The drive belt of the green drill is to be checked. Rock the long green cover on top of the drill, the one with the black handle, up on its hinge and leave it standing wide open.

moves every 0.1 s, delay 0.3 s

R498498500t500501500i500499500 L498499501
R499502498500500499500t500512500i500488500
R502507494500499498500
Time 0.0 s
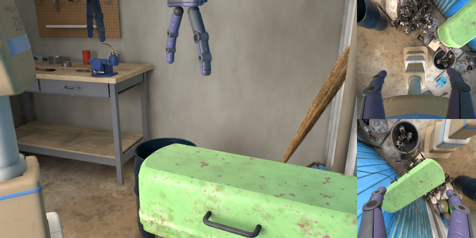C518 R503522403500600500458500591126t500426646i500574647e452432422 L445514476500600500542500409126t500575646i500426647e407435517

R505516488500497496500t500511499i500489499
R508525481499495493500t500507499i500490499
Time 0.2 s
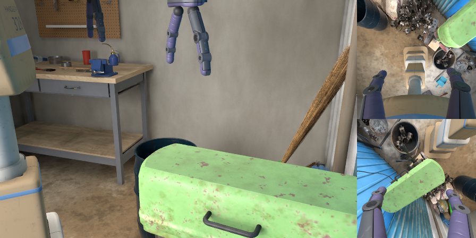C518 R503522403500600500458500591126t500426646i500573647e452432422 L445514476500600500542500409126t500575646i500426647e407435517

R510533474496492490500t500506500i500489500
R510536471493490488500t500505500i500488500
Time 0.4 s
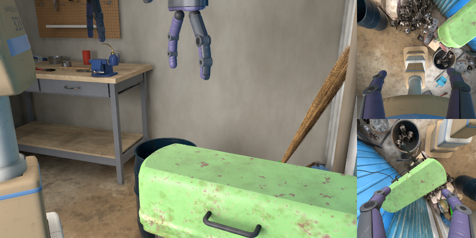C518 R505524402502600500457501590110t500437646i500563647e453433422 L445514476500600500542500409126t500575646i500426647e407435517

R509536472490489487500t500506500i500488500
R507533474489490487500t500507500i500488500
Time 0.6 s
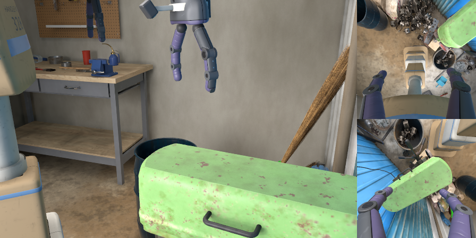C518 R507531397507600499453504588100t500441646i500557646e456435423 L445514476500600500542500409126t500575646i500426647e407435517

R505530476488489487500t500508500i500488500
R504528477487489488500t500508500i500488500
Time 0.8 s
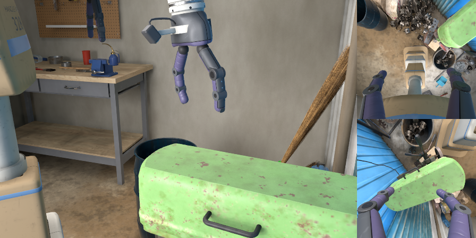C518 R510541389518598493446515583087t500445646i500548647e461443426 L445514476500600500542500409126t500575646i500426647e407435517

R502525479487489488500t500508500i500495500e509529511
R501524481488489489500t500508500i500495500e509531509 L498499500
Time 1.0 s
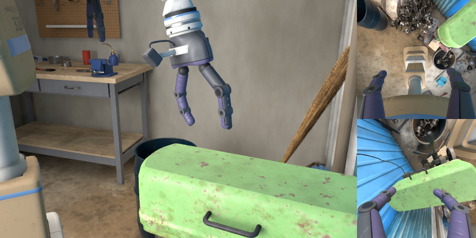C518 R512548384527595487442527577075t500450646i500541647e464449428 L445514476500600500542500409126t500575646i500426647e407435517

R500523482488488489500t500508500
R500522484487488489500t500501500i500498500
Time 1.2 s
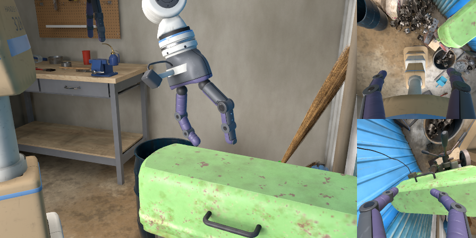C518 R513552380533593482439535571066t500454646i500536647e465453430 L445514476500600500542500409126t500575646i500426647e407435517

R500520487488487489500t500508499i500486497
R499519490489487489500t500505500i500499500
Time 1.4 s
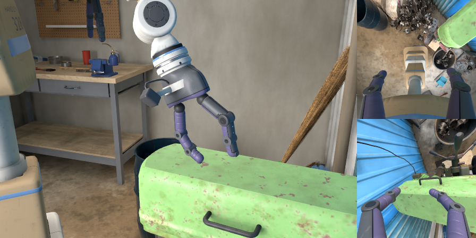C518 R514557376541588478436546562060t500458646i500535647e467458431 L445514476500600500542500409126t500575646i500426647e407435517

R498517492490486490500
R498516494491485491500
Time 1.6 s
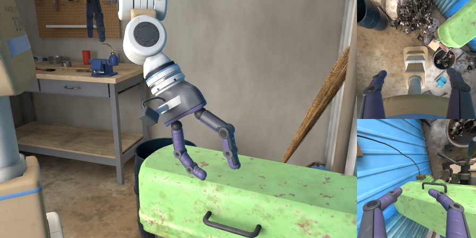C518 R514562372550583474435556552057t500460646i500533647e469466433 L445514475500600500542500409126t500575646i500426647e407435517

R498515495492484491500t500501500
R498513496493483492500e498541498
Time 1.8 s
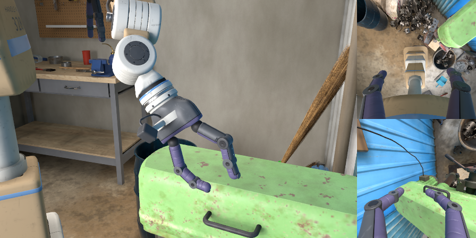C518 R515566370558577473435564541046t500465646i500528646e469475435 L445514476500600500542500409126t500575646i500426647e407435517

R497512498493482493500i500501500e500536493
R497510498494482494500e506527485
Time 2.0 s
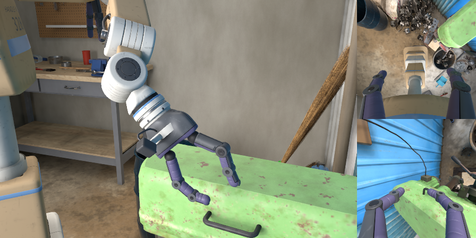C518 R515570368567571476435571527050t500466646i500532647e469489436 L445514476500600500542500409126t500575646i500426647e407435517

R497509499495481495500e511522478
R498508498496481495500e513518473
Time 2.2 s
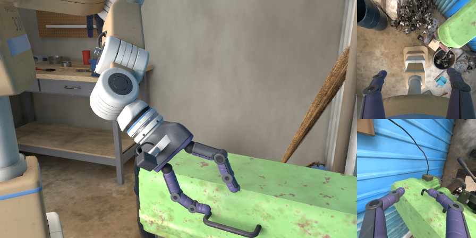C518 R515572368571567480435574518050t500466646i500532647e469493436 L445514476500600500542500409126t500575646i500426647e407435517

R499508499496481496500e509521476
R499507499496481497500e502527481
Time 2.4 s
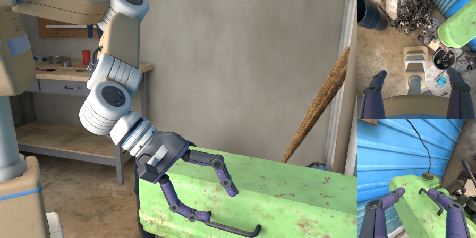C518 R514575368577564490436577503050t500467646i500533647e471501431 L445514476500600500542500409126t500575646i500426647e407435517

R499507501497481498500e496530484
R499507502498481499500e494531486
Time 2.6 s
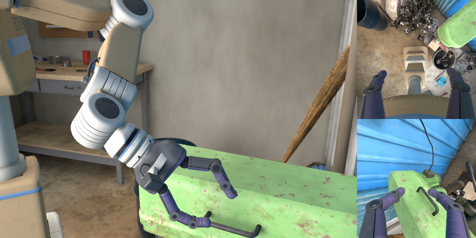C518 R514577368579562496438578495050t500467646i500533647e472503428 L445514476500600500542500409126t500575646i500426647e407435517

R500506503497481499500e492529486
R500507503497481500500
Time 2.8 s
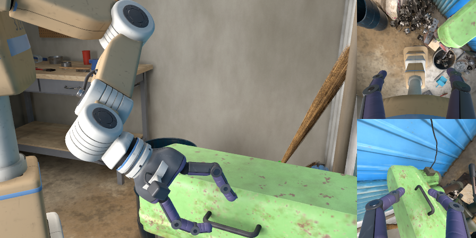C518 R515579368579561506441579484050t500467646i500533647e472508424 L445514475500600500542500409126t500575646i500426647e407435517

R501507504497481501500
R501506505498480501500
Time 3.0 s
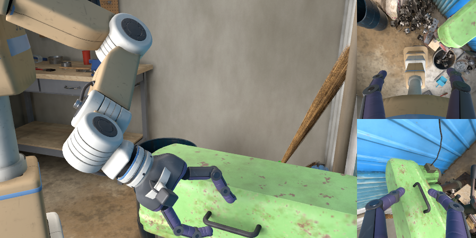C518 R515580369578561515444579475050t500467646i500533647e471515421 L445514476500600500542500409126t500575646i500426647e407435517

R501505505498481502500
R501505505497482502500
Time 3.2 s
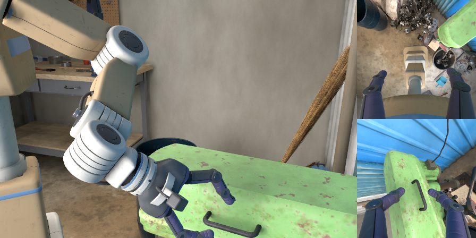C518 R515582369575562525447578465050t500467646i500533647e469520418 L445514476500600500542500409126t500575646i500426647e407435517

R501505506497482502500
R501505505497483503500
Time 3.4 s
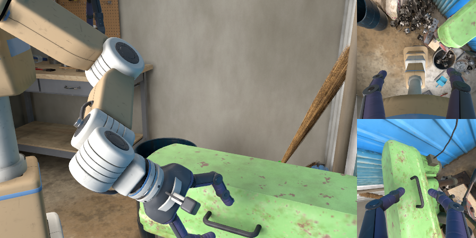C518 R516584371570563534452576457050t500467646i500533647e467526415 L445514476500600500542500409126t500575646i500426647e407435517

R500504504497485503500
R499503504497488502500
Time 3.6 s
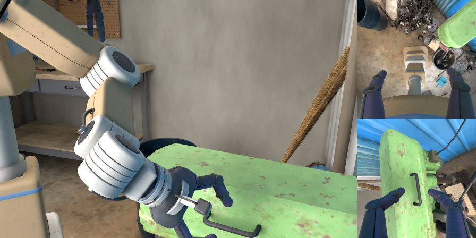C518 R516586372563565542457574449050t500467646i500533647e465530412 L445514475500600500542500409126t500575646i500426647e407435517

R499501504498491501500
R500500503499494501500
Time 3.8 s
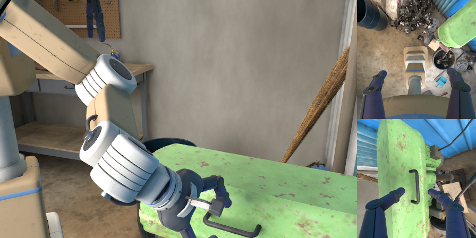C518 R516587373556568547461572442050t500467646i500533647e464533408 L445514476500600500542500409126t500575646i500426647e407435517

hold
R498498501500499500500
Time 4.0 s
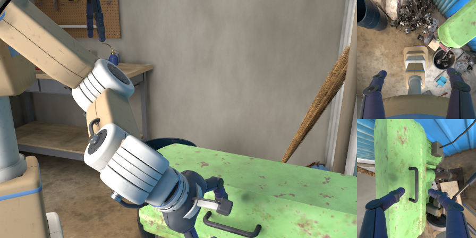C518 R516588374550570551466570437050t500467646i500533647e462535405 L445514475500600500542500409126t500575646i500426647e407435517

R498498501
hold
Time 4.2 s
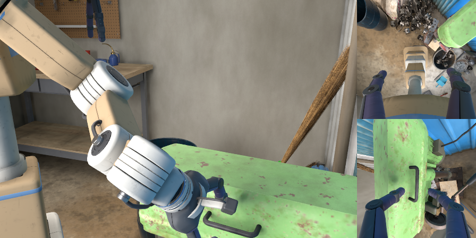C518 R517588374548571552467570436050t500467646i500533647e462536405 L445514476500600500542500409126t500575646i500426647e407435517

hold
hold
hold
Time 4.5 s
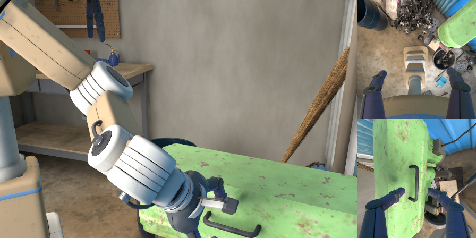C518 R516588374548570552467570436050t500467646i500533647e462536405 L445514476500600500542500409126t500575646i500426647e407435517

R498496500
hold
R498497501
hold
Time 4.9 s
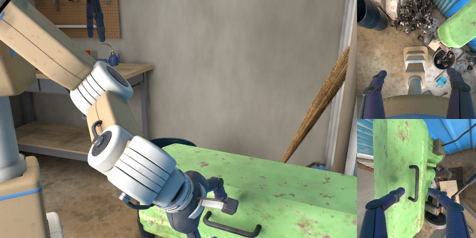C518 R516588374548570552467570436050t500467646i500533647e462536405 L445514476500600500542500409126t500575646i500426647e407435517

hold
R500501502t500504500i500495500
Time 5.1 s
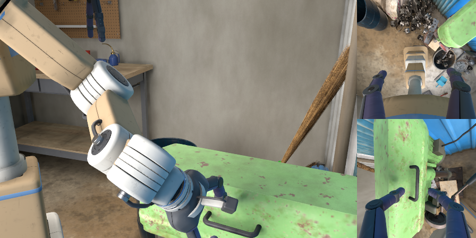C518 R516588374548570552467570436050t500467646i500533647e462536405 L445514476500600500542500409126t500575646i500426647e407435517

R501503504
R503506505t500505500i500495500
R504507506t500505500i500495500
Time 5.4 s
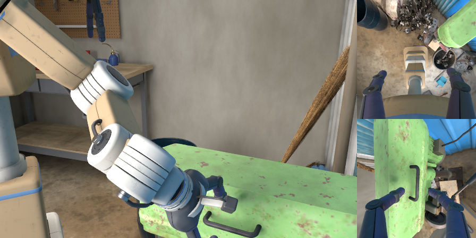C518 R516588375548570552467570436050t500467646i500533647e462536405 L445514476500600500542500409126t500575646i500426647e407435517

R504508507t500505500i500495500
R504508507t500505500i500495500
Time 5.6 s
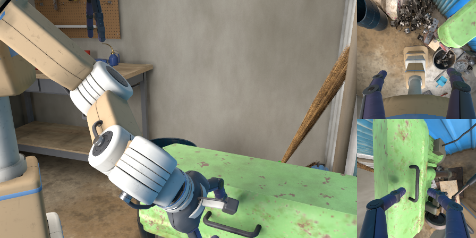C518 R517589375548570552467570436044t500469646i500530647e462536405 L445514476500600500542500409126t500575646i500426647e407435517

R504508507t500504500i500495500
R504507507t500504500i500495500
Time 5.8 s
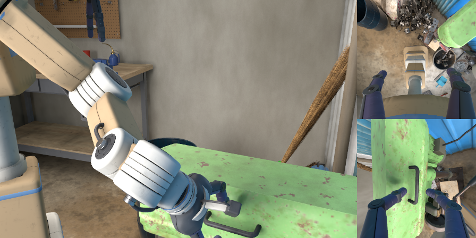C518 R518591376548570552467570436039t500472646i500528647e461537405 L445514476500600500542500409126t500575646i500426647e407435517

R504505506t500504500i500495500
R503504505t500504500i500495500
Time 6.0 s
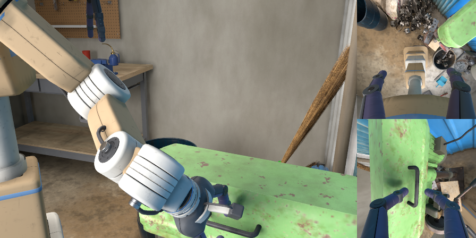C518 R519593378548570552467570436033t500475646i500525647e460537405 L445514476500600500542500409126t500575646i500426647e407435517

R501502503t500504500i500495500
R500501502t500504500i500495500
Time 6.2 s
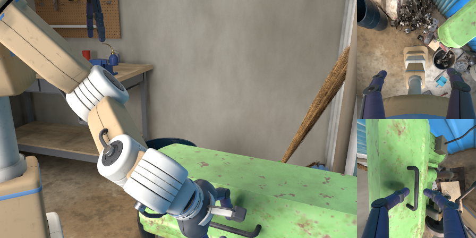C518 R521595379548570552467570436027t500478646i500521647e459538405 L445514476500600500542500409126t500575646i500426647e407435517

Rt500504500i500495500
Rt500504500i500495500
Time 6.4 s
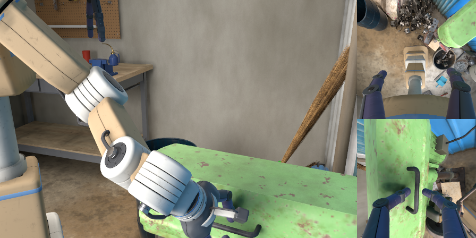C518 R522596380548570552467570436023t500480646i500519647e459538405 L445514476500600500542500409126t500575646i500426647e407435517

Rt500504500i500495500
Rt500504500i500495500
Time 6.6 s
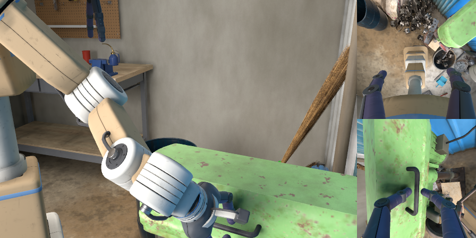C518 R522597380548570552467570436017t500482646i500516647e459538405 L445514476500600500542500409126t500575646i500426647e407435517

Rt500504500i500495500
Rt500504500i500495500
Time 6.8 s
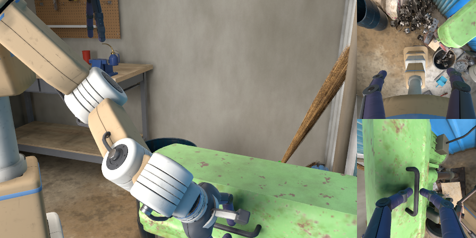C518 R522597380548570552467570436012t500485646i500513647e459538405 L445514476500600500542500409126t500575646i500426647e407435517

R499498501t500502500i500495500
R500496503t500509496i500486493
